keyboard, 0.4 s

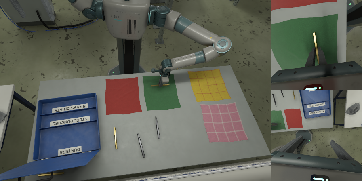R -440 555 665, 0 100 0, -99 0 11, 128. L 238 1149 638, 0 100 0, -10 0 100, 13. Base. Camera 2045, 3 89 45, 100 -4 0

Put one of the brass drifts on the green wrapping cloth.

L> d1 z17
